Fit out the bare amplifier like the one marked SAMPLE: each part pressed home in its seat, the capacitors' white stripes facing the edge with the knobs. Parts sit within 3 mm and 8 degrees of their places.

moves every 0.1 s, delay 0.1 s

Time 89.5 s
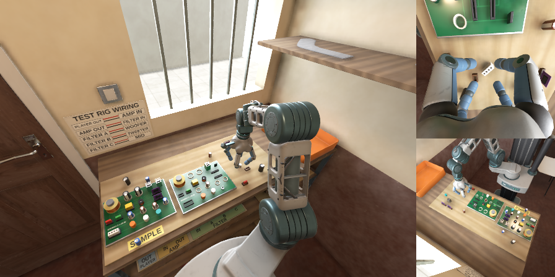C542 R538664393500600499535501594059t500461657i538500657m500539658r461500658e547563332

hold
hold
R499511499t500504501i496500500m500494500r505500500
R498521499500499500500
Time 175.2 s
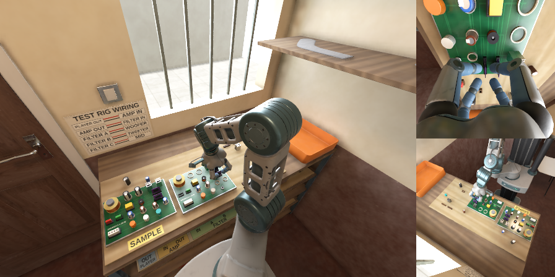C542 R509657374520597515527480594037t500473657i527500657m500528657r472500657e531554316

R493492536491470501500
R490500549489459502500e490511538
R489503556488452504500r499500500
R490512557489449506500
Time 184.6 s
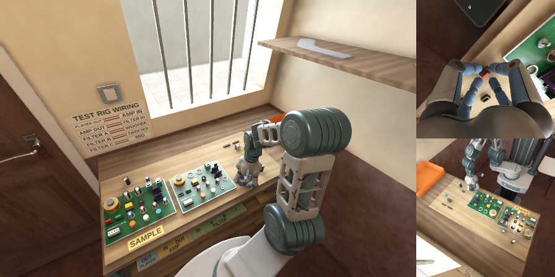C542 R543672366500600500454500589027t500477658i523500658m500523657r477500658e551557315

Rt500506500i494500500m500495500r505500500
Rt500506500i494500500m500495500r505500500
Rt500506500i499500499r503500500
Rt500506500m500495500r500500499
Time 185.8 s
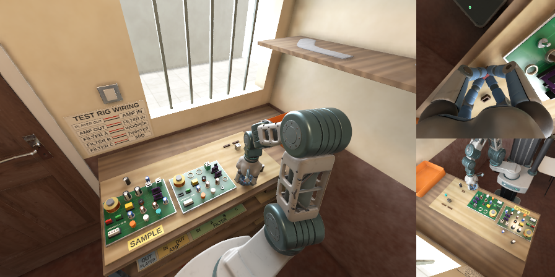C542 R543672366500600500454500589001t500491657i516500657m500511657r484500657e551557315

Ri480500489
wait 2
R499490501t500523485i467500478m500468476r533500477
R499478501t500533473i454500459m500455456r546500458
R497466500t500535470i452500455m500453452r548500454
R493462498r548500454
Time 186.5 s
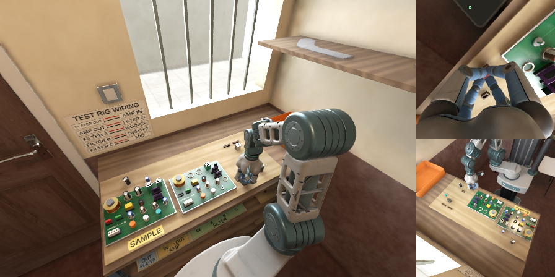C542 R542666366500600500453500589000t500492657i515500657m500511656r485500657e552555309

R476473494i452500455
R458488490t500534471
R443497487
R435499484
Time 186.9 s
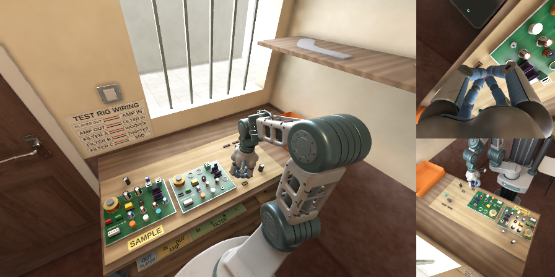C542 R533656364500600501454500589000t500492657i515500657m500511656r485500657e550554305

R431500483
R430501483
R431503484
R431504484
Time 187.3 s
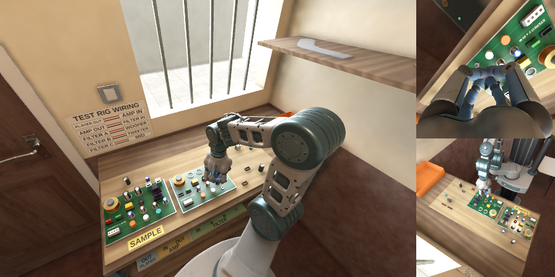C542 R504656358501600500454500589000t500492657i515500657m500511656r485500657e542554309

R432505484
R437506484
R452505488
R469503493
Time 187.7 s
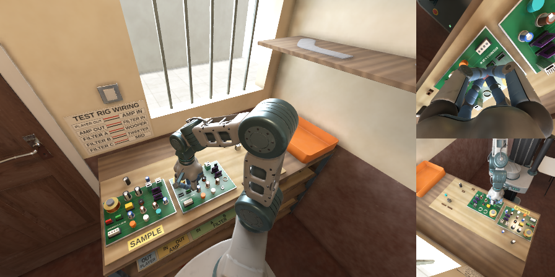C542 R476658351501600500454501589000t500492657i515500657m500511656r485500657e526555317

R485501497
Re500503502
R500500500
hold
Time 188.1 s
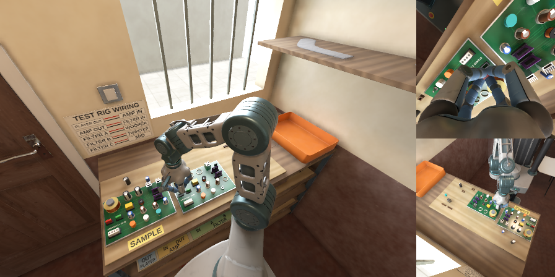C542 R467659349501600500454500589000t500492657i515500657m500511656r485500657e521556319

hold
Rt500533476i487500490m500453452r514500490
Ri509500499r491500499
Rt500533475i509500499r491500499
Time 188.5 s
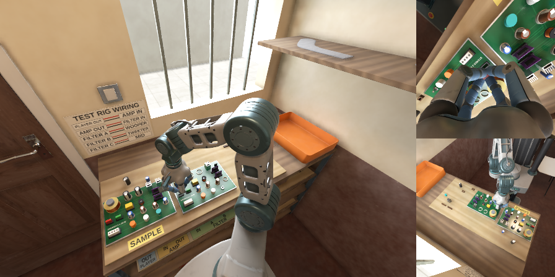C542 R468659349500600500454500589000t500492657i516500657m500511656r484500657e521556319

Ri509500499r491500499
Ri508500501r489500500
Ri502500501r485500502
Rr483500503
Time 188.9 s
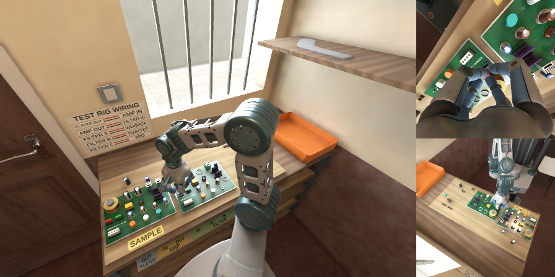C542 R468659349500600500454500589000t500492657i526500655m500511656r473500655e521556319

hold
hold
Ri498500500r482500500
Rr483500500
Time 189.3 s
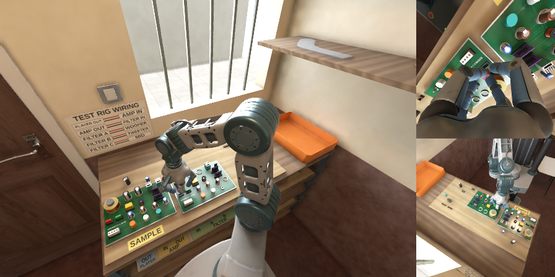C542 R468659349500600500454500589000t500492657i525500656m500511656r459500658e521556319

Rr483500499
Rr489500499
hold
hold
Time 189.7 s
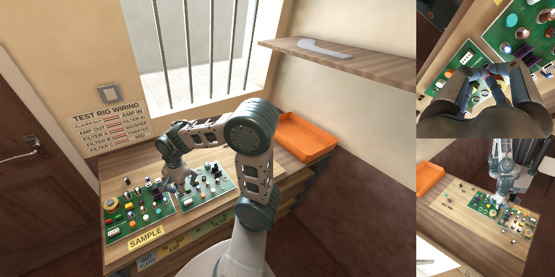C542 R468659349500600500454500589000t500492657i524500656m500511656r441500658e521556319

hold
hold
hold
R501509500502501501500
R502518499504501502500
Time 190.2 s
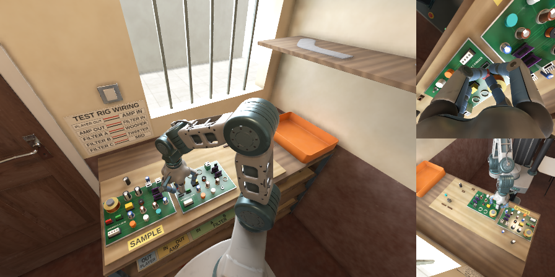C542 R467659349500600500454500589000t500492657i524500656m500511656r438500657e521556319

R501516499
R500510500
R500507500
R500506500
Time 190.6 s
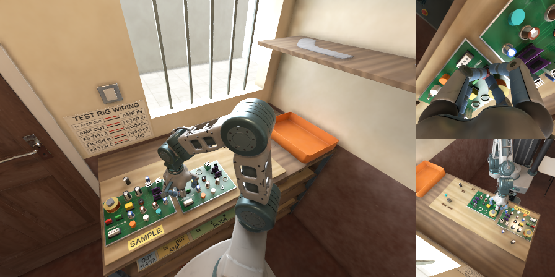C542 R468666349499600503454496589000t500492657i524500656m500511656r438500657e519556319

R500505500
R500505501501501501500
R500505501
hold
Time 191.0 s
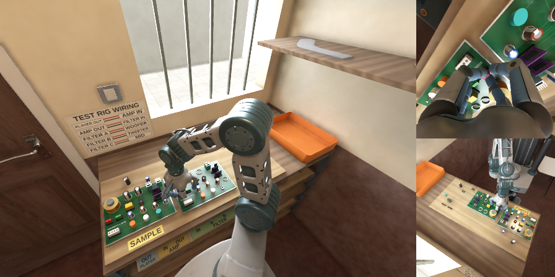C542 R468667349498600504455496589000t500492657i524500656m500511656r438500657e518557320

hold
R500505501
R500507501
R500509501
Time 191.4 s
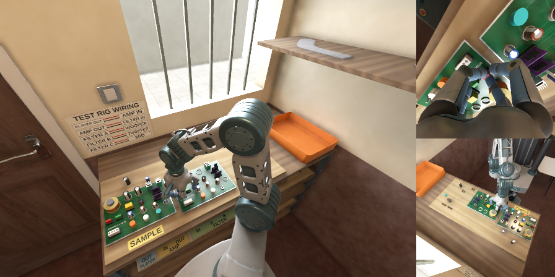C542 R468668349498600504455495589000t500492657i524500656m500511656r438500657e518557320

R500508501
hold
R500508500
hold
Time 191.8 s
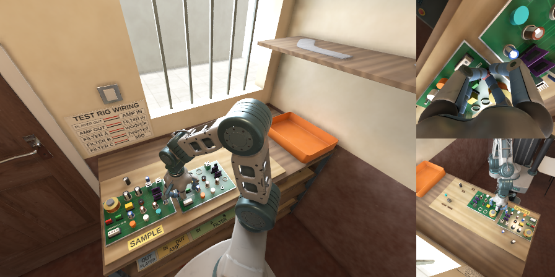C542 R468668349498600504455495589000t500492657i524500656m500511656r438500657e518557320

hold
hold
hold
hold
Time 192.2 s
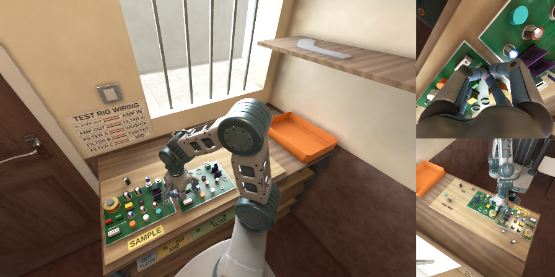C542 R467668349498600505455495589000t500492657i524500656m500511656r438500657e517557320

R500504500t500526482m500458462
R500501500t500521486m500467474
R500501500m500467475
R500501500
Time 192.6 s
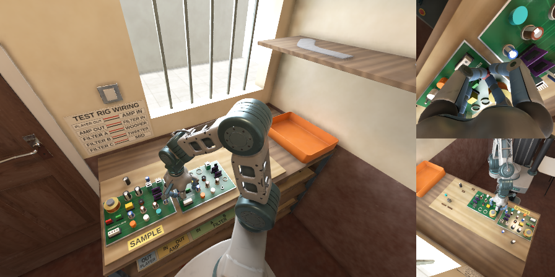C542 R468668349498600504455495589000t500492657i524500656m500511657r438500657e518557320

hold
Rt500518489m500471479
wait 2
Rt500498500m500502500
hold
Rt500498500
Rt500498500m500502500
Rt500498500m500502500
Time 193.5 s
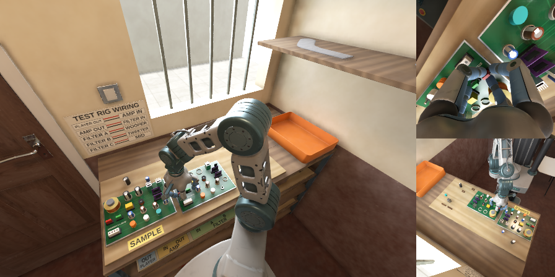C542 R468668349498600504455495589006t500489657i524500656m500514657r438500657e518557320

Rt500498500
Rt500498500m500502500
Rt500498500i500500501m500502500
Rt500498500
Rt500498500m500502500
Rt500498499m500502500
Rt500498499m500503500
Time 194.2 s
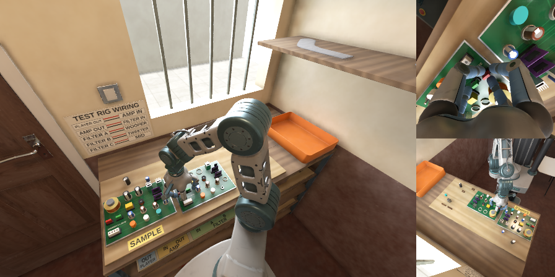C542 R468668349498600504455495589014t500485657i524500657m500518657r438500657e518557320

Rt500497500i501500500
R500497500t500496501
R500491500
R500486500
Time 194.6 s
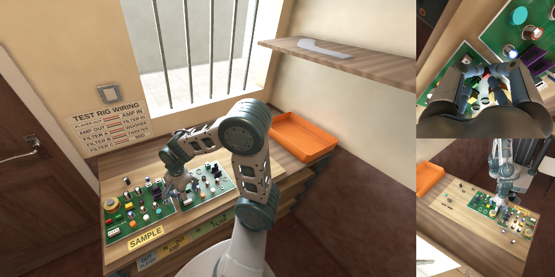C542 R468667349498600504455496589019t500482657i524500657m500520657r438500657e518557320

R500483500
R500486500
R500493500
hold
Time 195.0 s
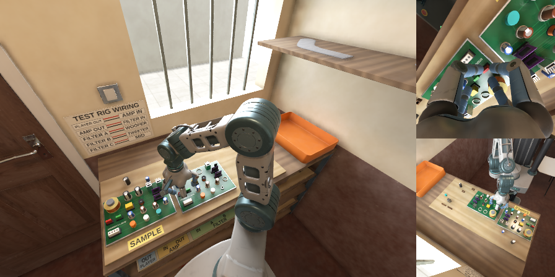C542 R468661349498600504455495589020t500481657i525500657m500520657r438500657e521556318

hold
R498490501t500489500i505500500m500510500r522500501
R492480504500503500500r532500500
R477480512499509500500
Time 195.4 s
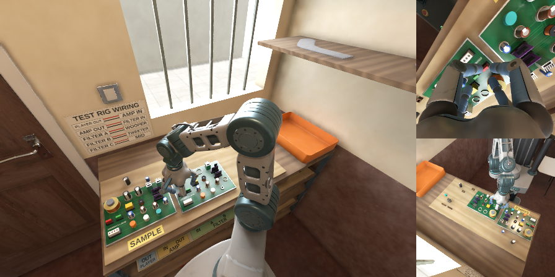C542 R466657350498600504456495590034t500473657i528500657m500526657r453500659e522555318

R461486520498515499500t500497500
R446493527498520499500
R438499531499524500500
R437506532499525500500
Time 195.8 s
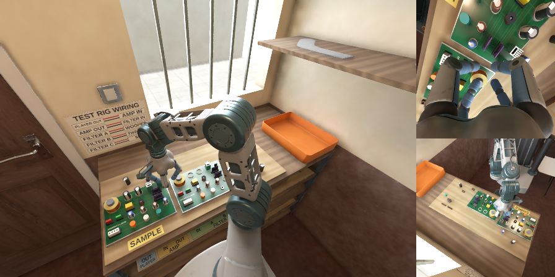C542 R449653359500600502478498598041t500470657i529500657m500530657r469500657e510558323

R440511530499523500500
R453514523500518501500e457525521
R469514515500512501500e472519514
R487509508
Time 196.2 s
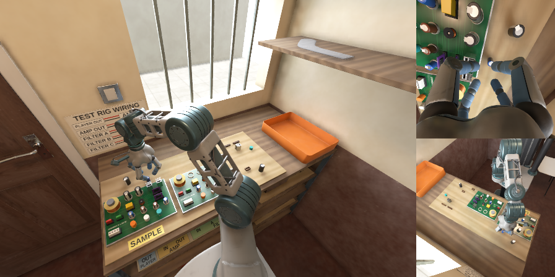C542 R426658370501600499510501600041t500470657i529500657m500530657r470500657e484569335

R495504503
R499500500501500501500
hold
hold
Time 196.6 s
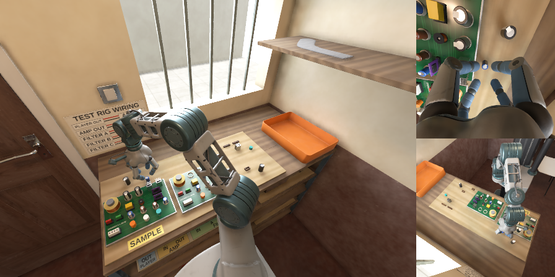C542 R425659371500600500511500599041t500470657i529500657m500530657r470500657e483570336

R501508499t500505500i496500500m500496500r505500500
R501516499
R500521499t500505500i496500500r505500500
R500521500t500505500i496500500m500496500r505500500
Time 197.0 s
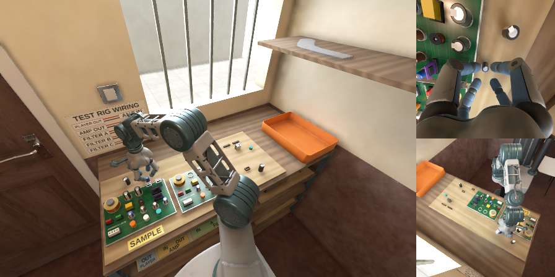C542 R425664371500600500511500599034t500474657i527500657m500527657r473500657e482570336

R500517500t500505500i496500500m500496500r505500500
R500511500t500505500i496500500m500496500r505500500
R500505500t500505500i496500500m500496500r505500500
Rt500505500i496500500m500496500r505500500
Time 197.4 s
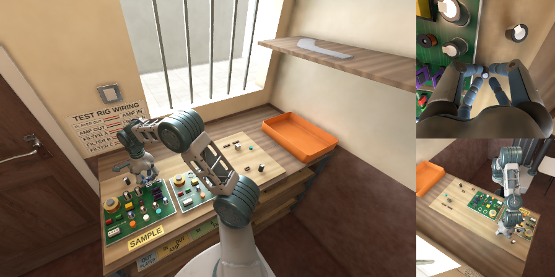C542 R425670371500600500511500599024t500480657i522500657m500523657r479500657e480572337

Rt500505500i496500500m500496500r505500500
Rt500505500i496500500m500496500r505500500
Rt500505500i496500500m500496500r505500500
Rt500500499i495500500m500501500r501500500
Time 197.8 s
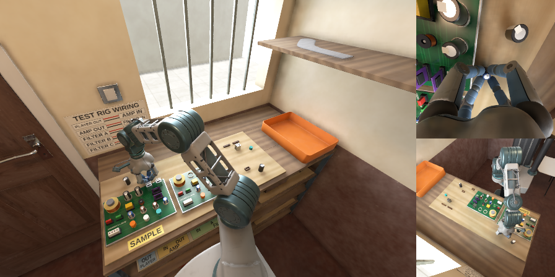C542 R425670371500600500511500599016t500485658i518500657m500519657r483500658e480572337

Rt500505497i493500497m500493497r508500496
R500497500t500514491i480500488m500479488r522500487
R500488500t500522487i470500480m500468480r532500478
R501477500t500517491i476500485m500475485r526500484
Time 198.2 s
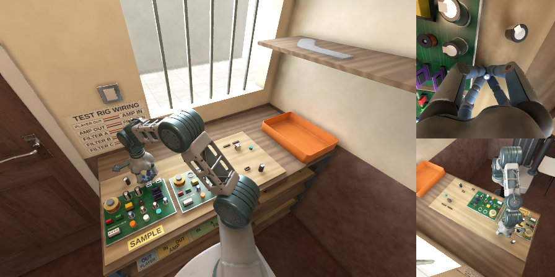C542 R425668371500600500511500599012t500487656i516500657m500518657r485500657e481572337

R503464500500498500500
R508457500500495500500m500475485
R525467500500486499500t500517491i475500484m500473484r527500483
R544483500500476499500t500519489i472500481m500470481r530500480
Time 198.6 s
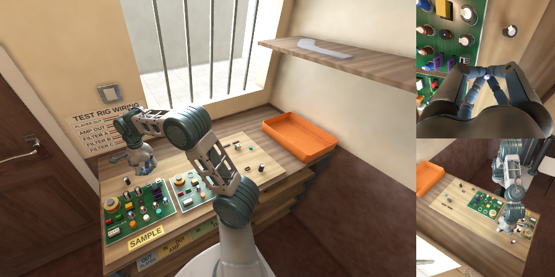C542 R430653371500600501501499600012t500487657i516500657m500518657r485500657e488566334

R560494500500467500500t500521487i469500478m500467478r533500477
R569498500499462500500t500522486i467500476m500466476r534500475
R572499500499460499500
R572500500500459499500
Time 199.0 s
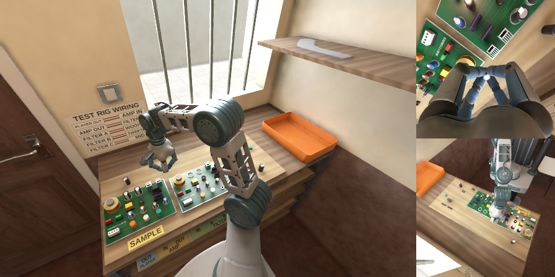C542 R453651371499600500457499590011t500487656i516500657m500518657r486500657e504561330

R572501500500459499500
R573501500499459499500
R573503500499459499500
R572505500500459499500
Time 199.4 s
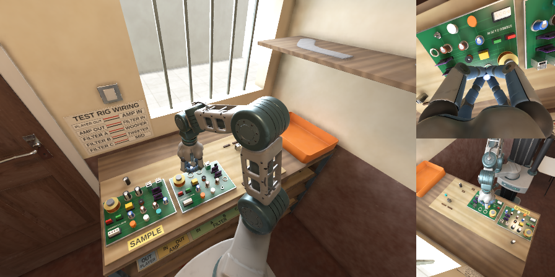C542 R484652370499600500414499551011t500487656i516500657m500518657r486500657e526556323

R571505500500460499500
R566505500500462499500
R551504500500471499500
R533502500500481499500
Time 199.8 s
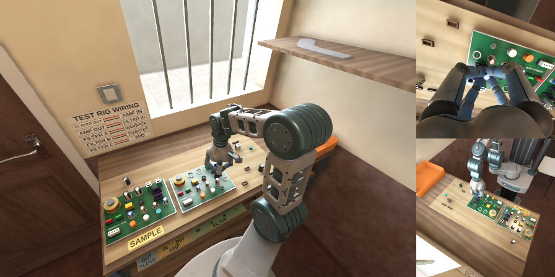C542 R513654370499600500400499497011t500487656i516500657m500518657r486500657e541555314

R515501500500490499500
hold
Rt500519488i470501479m500469479r531501478
Rt500514492i476501485m500475485r525501484
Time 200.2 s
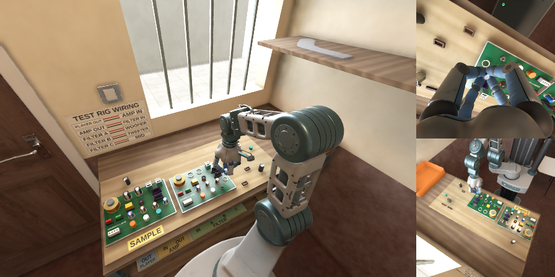C542 R519654370500600500401500485011t500487656i516500657m500518657r486500657e545555312

Ri476501485r525501484
R500504501500502503500i476501485r525501484
R500511502499504507500i476501485r525501484
R501518501498505508500e507504510
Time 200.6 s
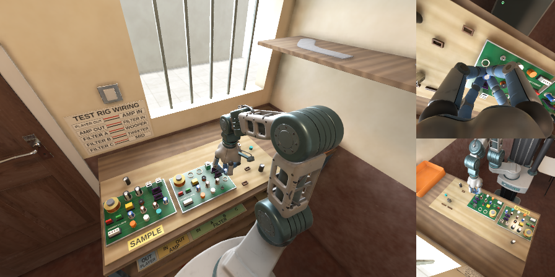C542 R519656370496600500401496488012t500487656i516500657m500518657r486500657e545555313

R501521501t500516491i474501483m500473483r526501482
R500518500500501502500t500518490i471501481m500470481r530501480
R499513500t500520488i468501478m500467478r533501477
R500508500t500515492i475501484m499474484r526501484
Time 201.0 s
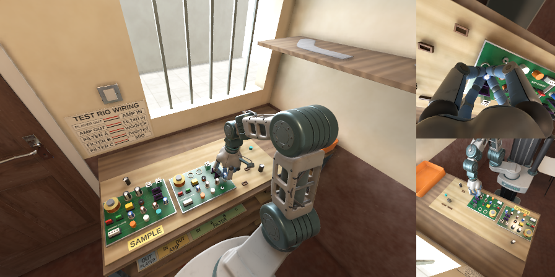C542 R519664370491600499401491490011t500487656i516500657m500518657r486500657e546557317

R501507500t500514492i476501485m499475485r525501484
R500507500i476501484r525501484
R499510500t500517490i473501481m499472482r528501481
R499513500t500521487i470500479m500469480r531500478
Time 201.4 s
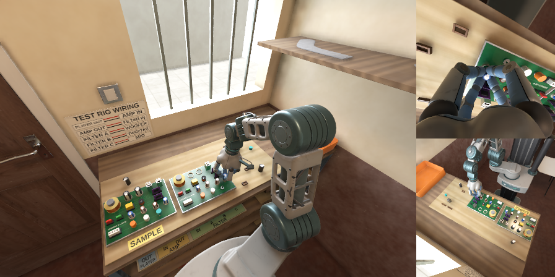C542 R519666371491600499401491490011t500487656i516500656m500517656r486500657e546557318

R499516499t500523486i467500477m500467477r533500476
R499517500t500522486
Rm500467478
hold
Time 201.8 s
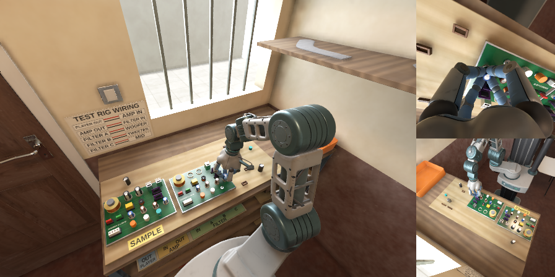C542 R519666372490600500401490490010t500487656i516500656m500517655r487500656e546557319

R498516500
hold
R498514500
R498506501
R498497501
R498493501
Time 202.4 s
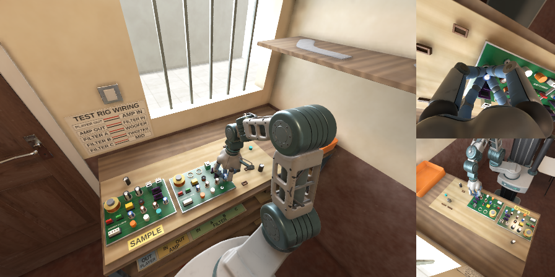C542 R519665371490600499401490490011t500487656i516500656m500517656r486500656e546557318

R499491500
R500493500t500517490i474500484m500473484r527500483
Rt500515491i477500486m500475486r524500485
hold
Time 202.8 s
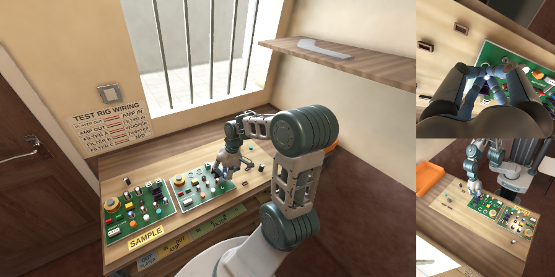C542 R519663371491600499401491490011t500487656i516500656m500518656r486500656e546557316

hold
hold
hold
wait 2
R501505499500501500500
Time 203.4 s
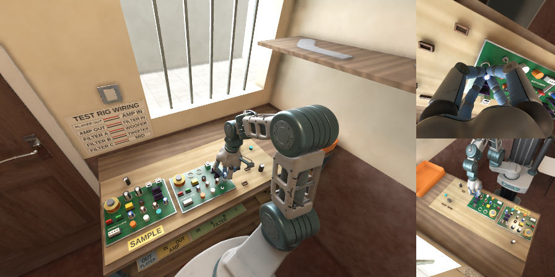C542 R519663371491600499401491490011t500487656i516500656m500518656r486500657e546557316

R502509499500501499500
R502508499500501499500
R500506499
R500506499
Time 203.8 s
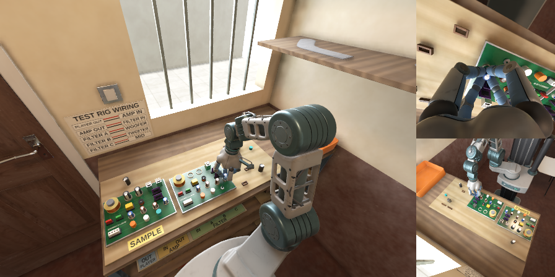C542 R519665371492600499401492491011t500487656i516500656m500518656r486500657e545557317

R499506500t500517491i475500485m500473484r526500483
R499505501t500519489i472500482m500470481r529500480
Rt500516491i475500485m500473484r526500483
Rt500519489i472500482m500470481r529500480
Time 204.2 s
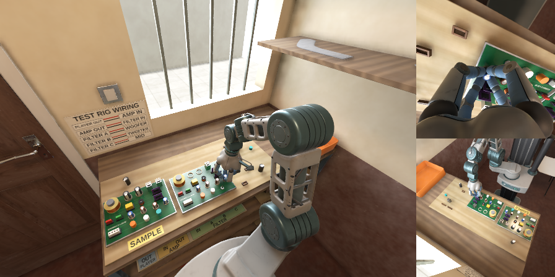C542 R519667370492600499401492492011t500487656i516500656m500518656r486500656e545557318

Rt500521487i469500479m500467477r532500477
Rt500522486i468500477m500466476r534500475
R499504500i468500478
R499506500
R499508500
R499511501
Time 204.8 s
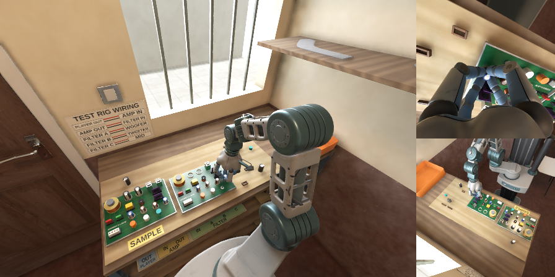C542 R519667371492600499401492492011t500488656i516500656m500517656r486500656e545557319

R499511500
Ri467500477m500467477r533500476
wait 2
R500506500t500511494i482500491m500482491r518500490
R500502500t500499500i501500500m500499500r501500500
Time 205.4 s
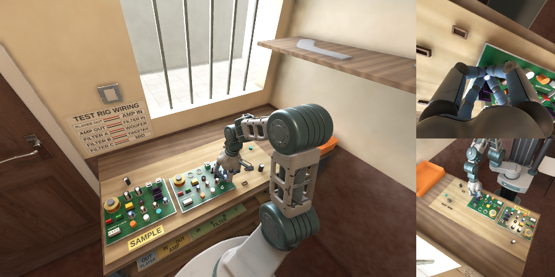C542 R519667371492600499401492492011t500488656i516500656m500517656r486500656e545557319

R500501500t500498500i502500500m500502500r498500500
Rt500496500i504500500m500504500r496500500
Rt500493500i505500500m500505500r493500500
R500501500t500491501i507500500m500506500r492500500
